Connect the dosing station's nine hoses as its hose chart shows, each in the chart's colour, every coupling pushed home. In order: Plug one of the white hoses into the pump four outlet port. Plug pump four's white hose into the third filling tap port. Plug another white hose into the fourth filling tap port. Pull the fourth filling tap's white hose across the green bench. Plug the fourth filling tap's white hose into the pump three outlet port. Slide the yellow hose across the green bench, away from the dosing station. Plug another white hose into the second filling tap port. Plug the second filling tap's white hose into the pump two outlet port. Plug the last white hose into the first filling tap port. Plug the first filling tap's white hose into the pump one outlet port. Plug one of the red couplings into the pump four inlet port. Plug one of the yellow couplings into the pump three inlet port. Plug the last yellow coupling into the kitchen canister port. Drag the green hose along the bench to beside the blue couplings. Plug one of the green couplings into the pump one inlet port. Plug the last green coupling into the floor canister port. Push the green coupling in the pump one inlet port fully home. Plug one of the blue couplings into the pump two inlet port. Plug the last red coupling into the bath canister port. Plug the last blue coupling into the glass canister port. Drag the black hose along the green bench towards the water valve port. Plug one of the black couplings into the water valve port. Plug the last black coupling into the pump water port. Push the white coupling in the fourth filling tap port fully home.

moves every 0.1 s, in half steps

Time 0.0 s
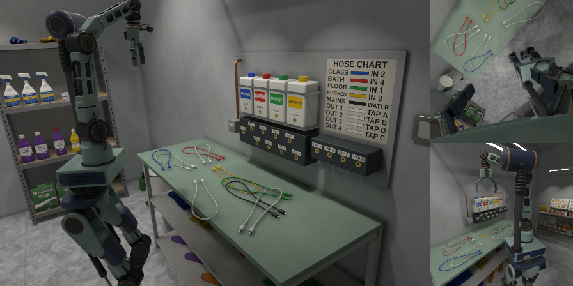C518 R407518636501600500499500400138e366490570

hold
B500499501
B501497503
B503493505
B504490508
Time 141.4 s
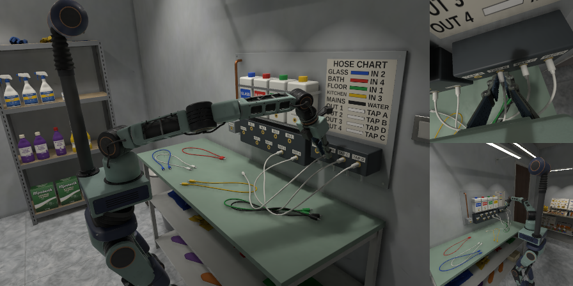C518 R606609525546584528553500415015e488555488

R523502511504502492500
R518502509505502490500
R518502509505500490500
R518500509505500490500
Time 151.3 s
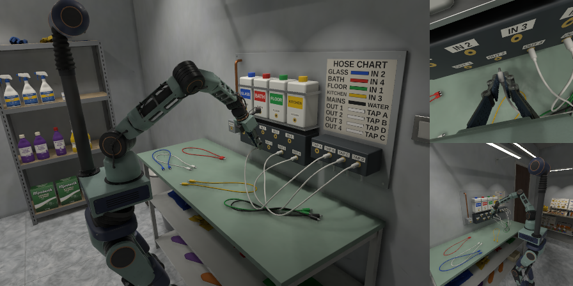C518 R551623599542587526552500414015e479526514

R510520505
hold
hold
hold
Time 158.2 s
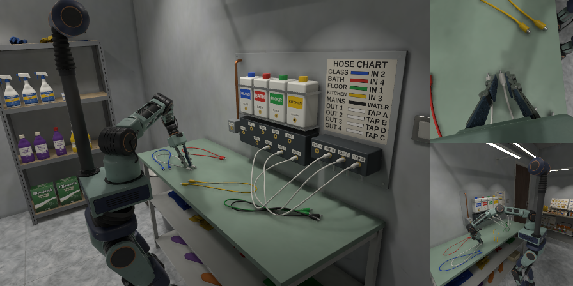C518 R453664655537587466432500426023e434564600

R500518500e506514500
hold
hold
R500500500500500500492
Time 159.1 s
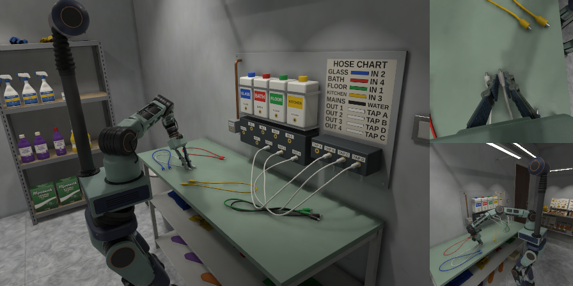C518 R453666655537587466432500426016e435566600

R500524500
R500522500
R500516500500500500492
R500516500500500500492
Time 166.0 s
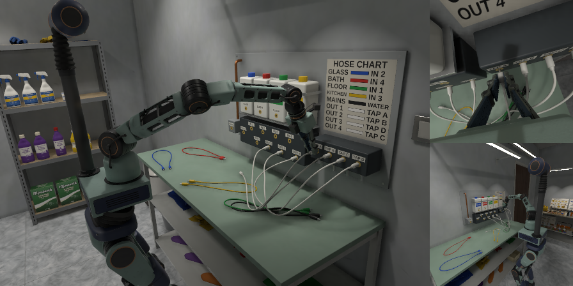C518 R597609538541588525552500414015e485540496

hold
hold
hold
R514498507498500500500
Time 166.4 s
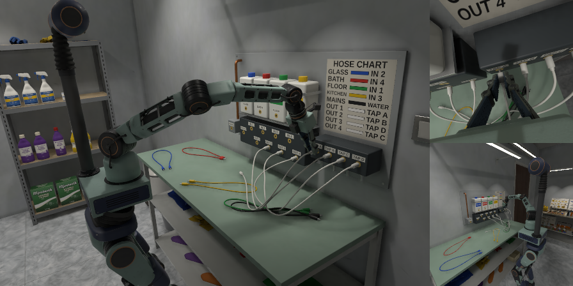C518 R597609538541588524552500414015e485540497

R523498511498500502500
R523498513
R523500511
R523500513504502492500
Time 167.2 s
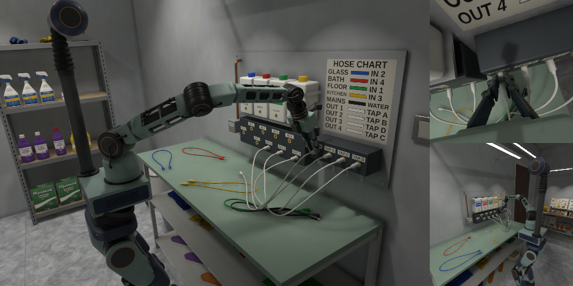C518 R599609539541588525552500414015e486542499

R516498509500500500500
R506498504500500500500
R496498496500500500500
R494496496
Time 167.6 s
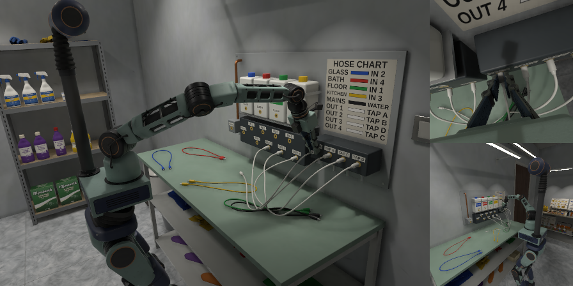C518 R599609539540589524552500415015e486542499

hold
R494496496498500502500
hold
hold
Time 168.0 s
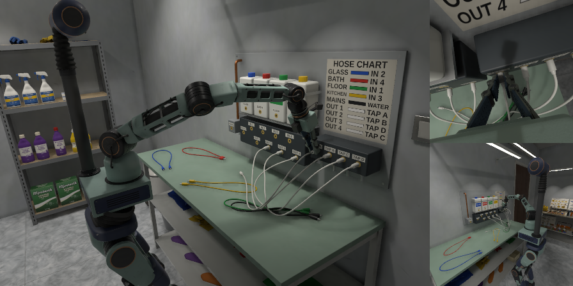C518 R599609539540589524552500414015e486542500

R494498496500500500500
R494498496500500500510
R494496496500500502508
R498496496
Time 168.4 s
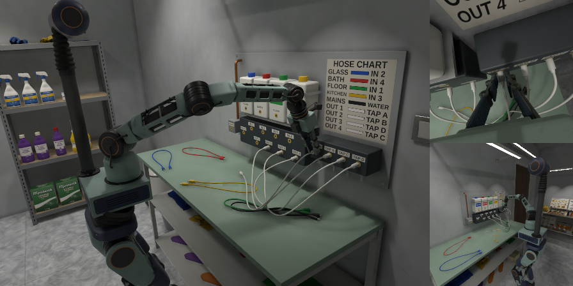C518 R598608539540589524552500414023e486541499

hold
R496500502500500500511
R476484507
R457468514500498500500
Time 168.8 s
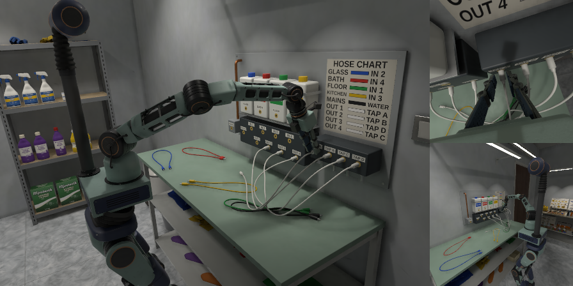C518 R597608539539589524552500414030e484539498

R438470537500492502500e465450480
R429484560500484500500
R428498574500480500500
R428504580502478500500
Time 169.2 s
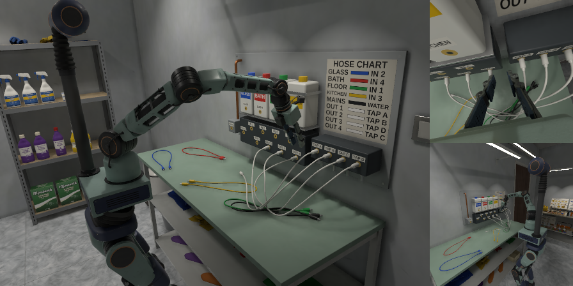C518 R582603551537589528560500420034e477528495

R432510582502478502500
R434514581502478502500
R434518585502478500500e496492508
R436522583500478500500
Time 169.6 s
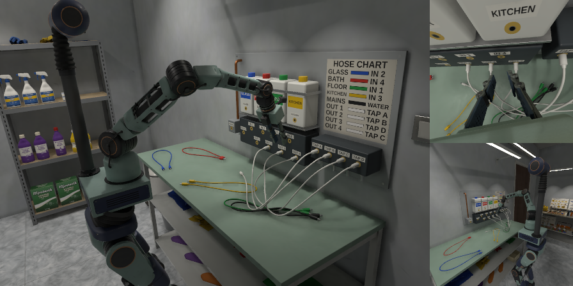C518 R567606569533588534572500431034e474524497

R436526583500476500500
R438530585502476500500
R440534581502478500500
R442536581502480500500
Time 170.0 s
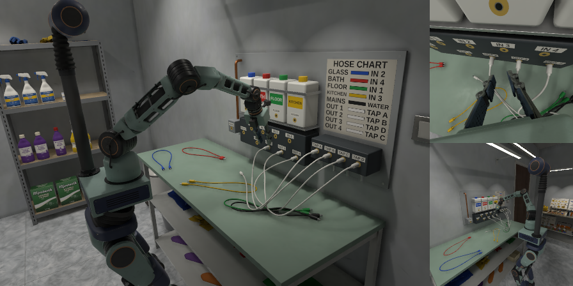C518 R555612585527588539582500442034e475524502

R444538581502478500500e519518525
R444544579502478500500e523524527
R446550575502478500500e522526533
R448554575502478500500e524530537
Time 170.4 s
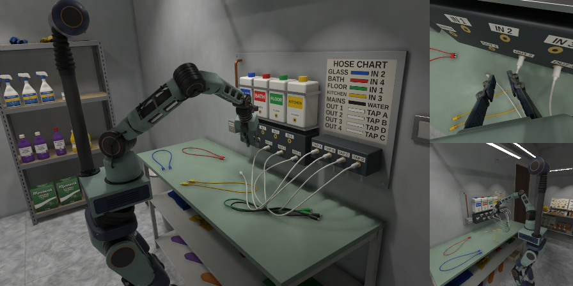C518 R542622605520587545591500459034e479528509

R451562571500478500500e526536539
R455568564500480500500e528542539
R463576552502480500500e530550531
R472578539502480500500e529556525
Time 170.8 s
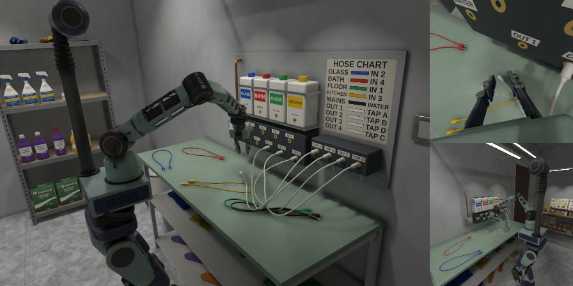C518 R532637619512587547597501474034e486537517

R483574523502484500500
R491568510502486500500
R498554502
R500542498
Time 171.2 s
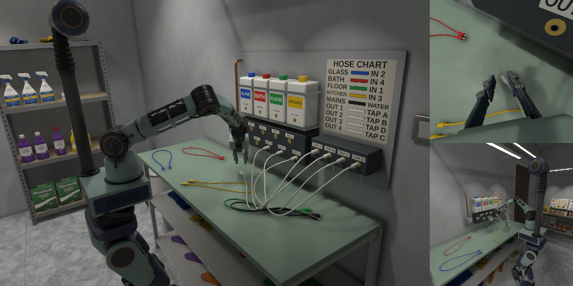C518 R529652623507587549599501484034e491548520

R500524498500498500500
hold
hold
hold
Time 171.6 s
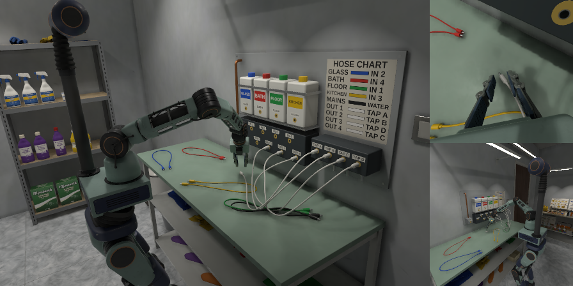C518 R529655622507587549599501485034e491550520

R500520504500504498500
R502538506500506496500
R500544506
R500538502500502500500
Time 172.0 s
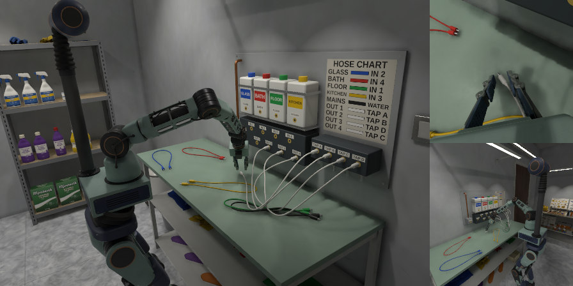C518 R530662623509587549598499482034e492552523

R502532500
R502522502
R500512500
hold
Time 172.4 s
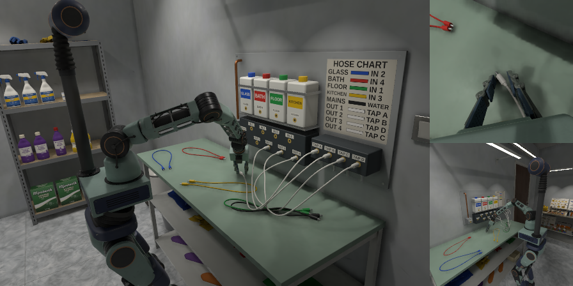C518 R530667624509587549598500482034e492555525

hold
R500500500500502500481
hold
hold
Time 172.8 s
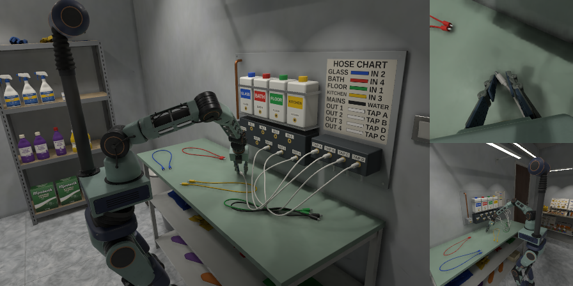C518 R530667623510587549598500481023e492555525

hold
hold
hold
R500502500
R500514500
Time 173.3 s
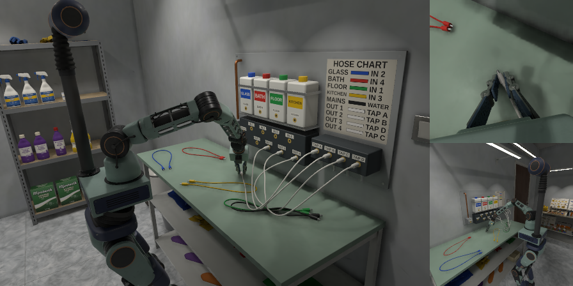C518 R530667623510587549598500481016e492555525

R500524500
R500526500500500500500
R502524500498500500491
R502518500498500500491
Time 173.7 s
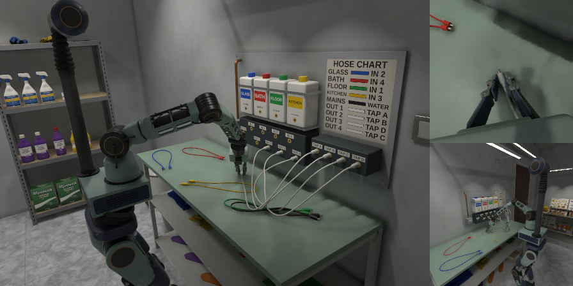C518 R530668624510586550598499482015e493556525

R502518498498500500492
R500514498498500502492
R500514498498500502493
R500514498498502500493
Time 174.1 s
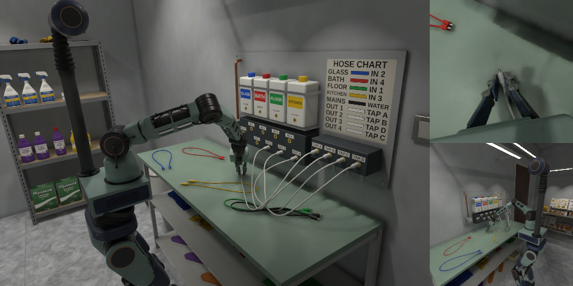C518 R530668624510586550598500482015e493556525

hold
hold
hold
hold
R500514498498500502510
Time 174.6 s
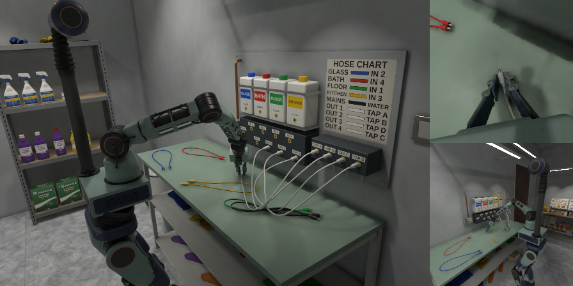C518 R530668624510586550598499481015e493556525

R500514498498500502505
hold
R498514500
R498508500
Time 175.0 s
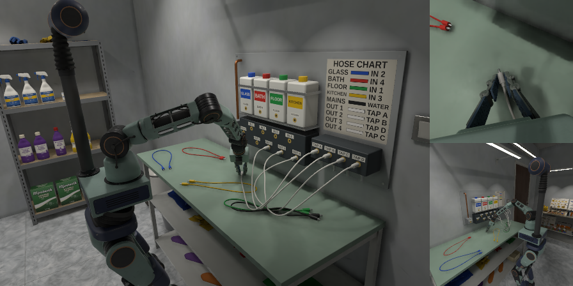C518 R530668623510586550598500481019e493556525

R496498498
R496492498
R500492498
R502496498
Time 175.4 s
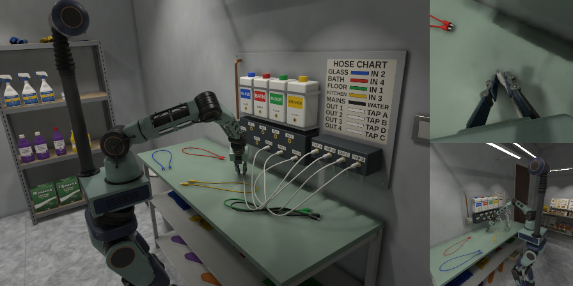C518 R529667623510587549598500481020e492555525

R500500498
hold
hold
R500500500500500500495
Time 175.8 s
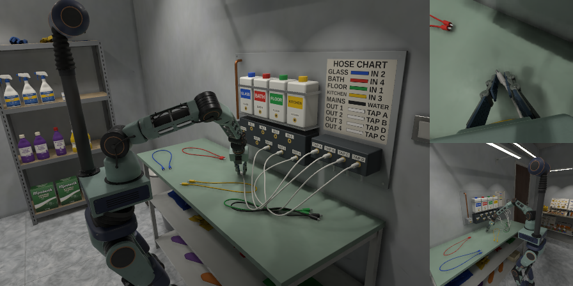C518 R529667623510587549598500481020e492554525

hold
R500500500500500500493
hold
R502508500
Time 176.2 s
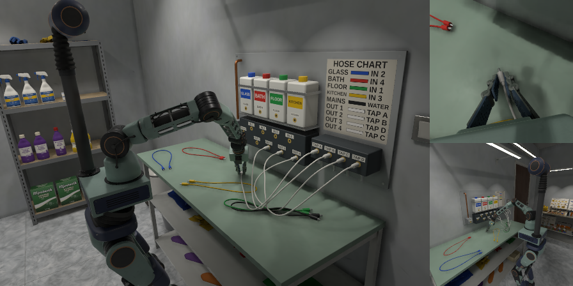C518 R529667623510587549598500481015e492554525

R500518500
R500520500500500500509
R500520500
hold
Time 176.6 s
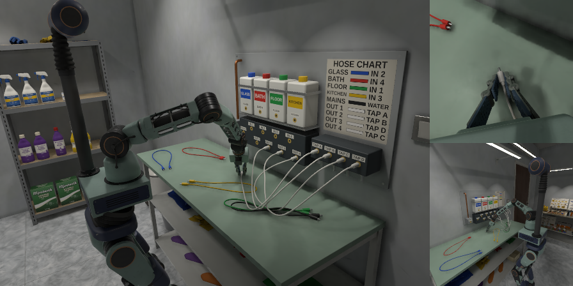C518 R530668623510586549598500481016e493556525

hold
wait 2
R500514500500500500490
hold
hold
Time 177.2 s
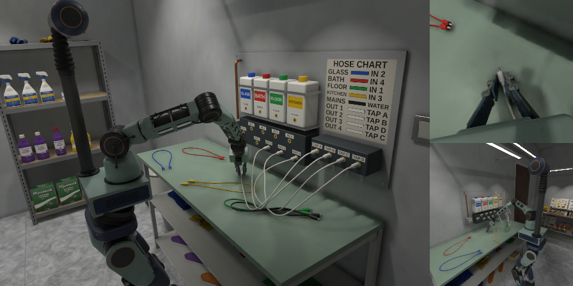C518 R530668623510586550598499481015e493555525

hold
hold
hold
R500500500
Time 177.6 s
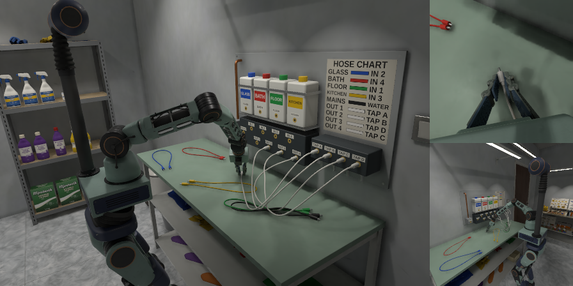C518 R530668623510586550598499481015e493555525

R502478502498504502500e496484496
R504452504498512500500e486460503
R508442502500522500500e475436519
R510442503500530500500e466426536
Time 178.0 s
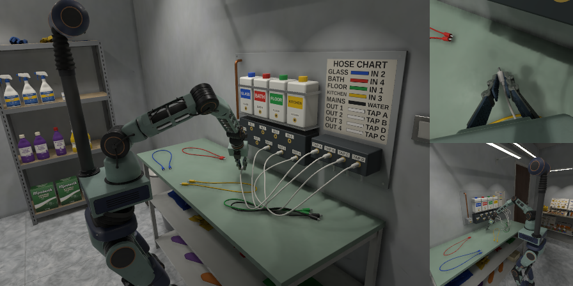C518 R531659623516586548595500469015e490547526

R516440507500534500500e458424544
R518436507498536500500
R518434505498538500500
R518436501500538500500
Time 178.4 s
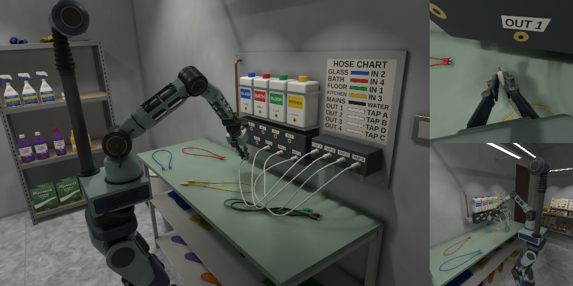C518 R535644624528586542583500444015e479531536

R518436501500536500500
R514436499498536500500
R512434495498538500500
R507438490500536500500
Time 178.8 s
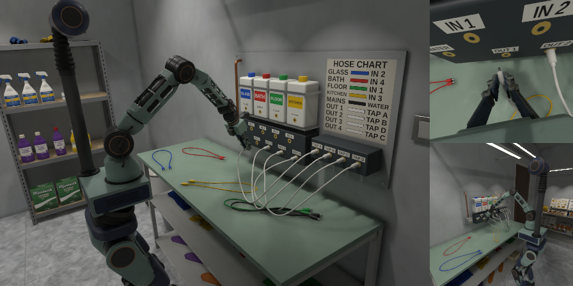C518 R538630624539586532564500423015e468520544

R501444486500532500500
R497458484498524500500
R493474480498514500500
R499496486500506500500
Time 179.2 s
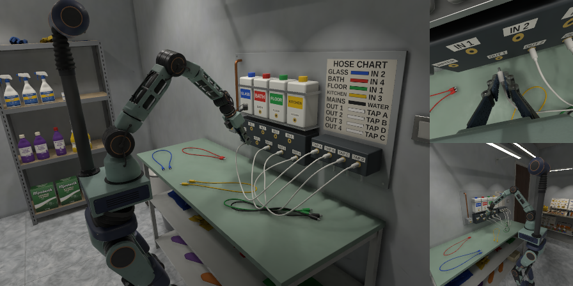C518 R537622620543586526552500414015e460514546

R512518497500502500500
R514526505
R508514506
hold
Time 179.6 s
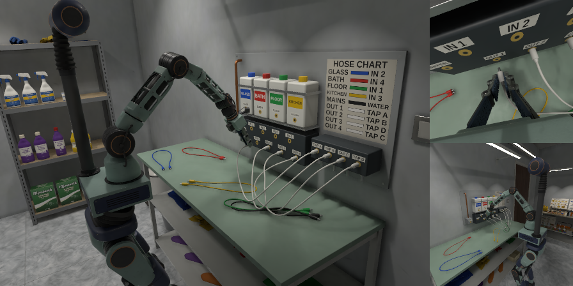C518 R540625620543587525551500414015e461516547

hold
R500500500
hold
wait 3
R512496507
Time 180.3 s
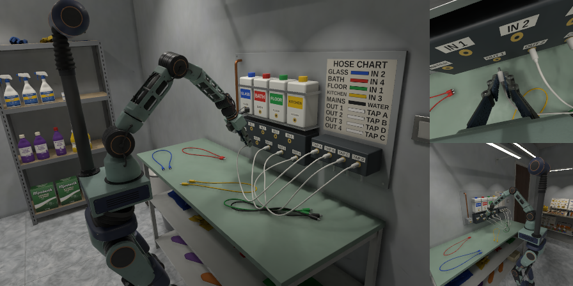C518 R540625620543586525551500414015e461516547

R525492515
R525496515
R518500509
R514498507502498498500
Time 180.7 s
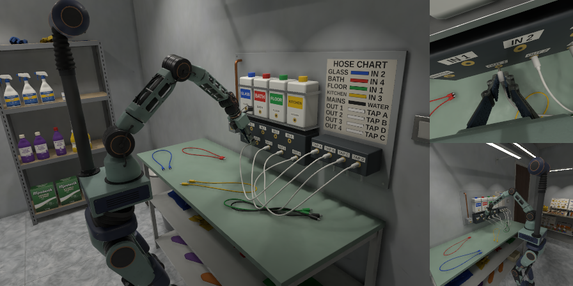C518 R544624623543587525551499414015e464519548

R512500507
R510500505
hold
hold
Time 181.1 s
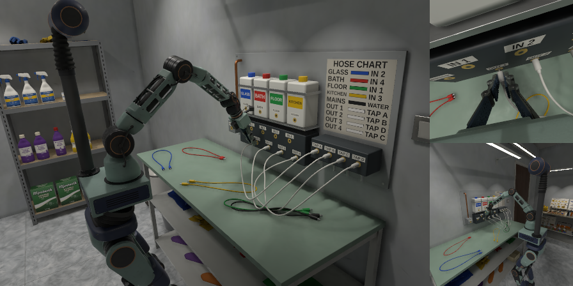C518 R545624624543587526552500415015e466520548

R514498509498500502500
R521496515496500506500
R523498515e522524501
R523500515e510514501
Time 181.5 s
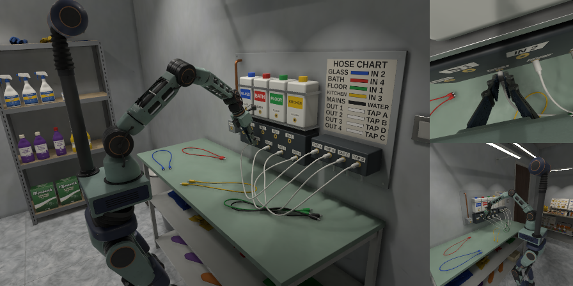C518 R546624624539589523552499414015e469524548

R523500515506500492500e502504504
R525500515505500490500
R523500515507500490500
R521500511508500492500
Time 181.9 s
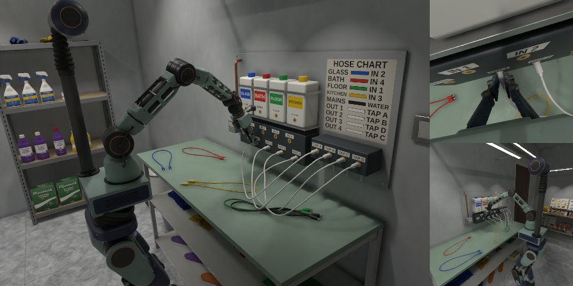C518 R547625625542587525552499414015e468523548

R519496511504500496500
R516494509500500500500
R506494504500500500500
R496494498500500500500
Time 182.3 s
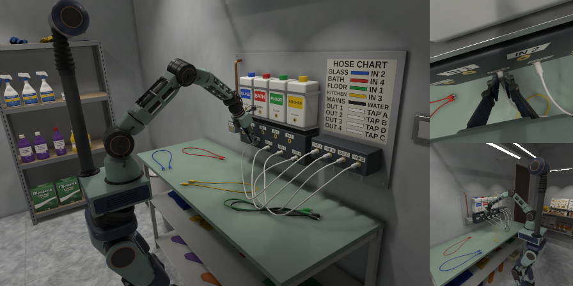C518 R547625625541588524552499414015e469523548

R494494496
hold
hold
R496494496500500500510
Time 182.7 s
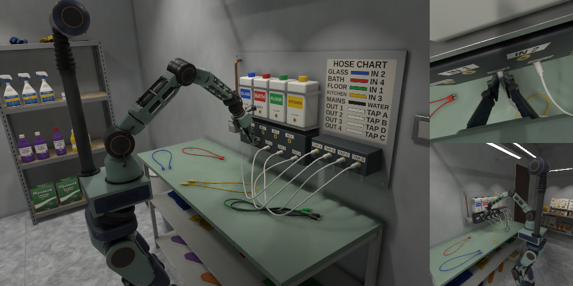C518 R547625625541588524552499414015e468523548

R494494496500500500508
hold
hold
R498500498
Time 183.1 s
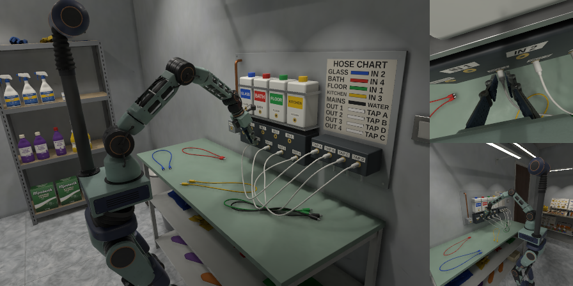C518 R547624624541588524552499414023e468522548

R483484489
R467466480500502502500
R457462472500508502500
R452468468500516500500
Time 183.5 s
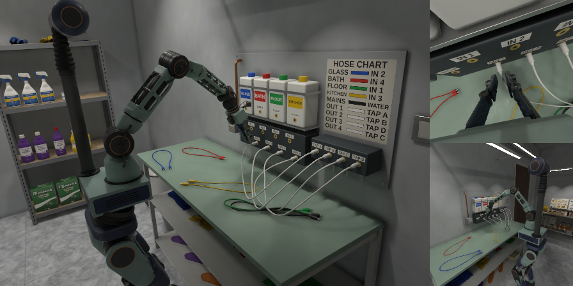C518 R539617619541588523548500412023e462515544

R448470465500524500500
R442470459500532500500
R438474453498534500500
R435480451498536500500
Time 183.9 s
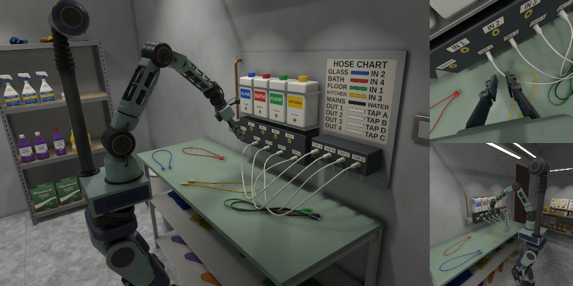C518 R526611610546588513527501404023e447505544

R435488449498536500500
R439496451498534500500
R454514456498530500500
R472528465498524500500
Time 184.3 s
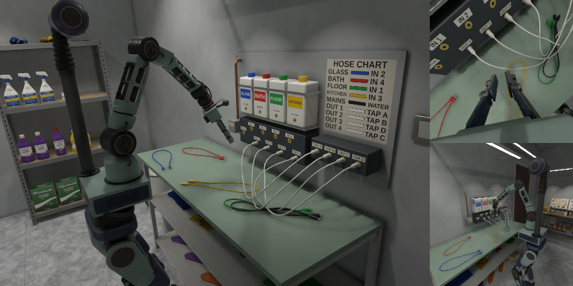C518 R514612600549587502503501400023e436499544

R487522481498514500500
hold
R500500500500502502500
hold
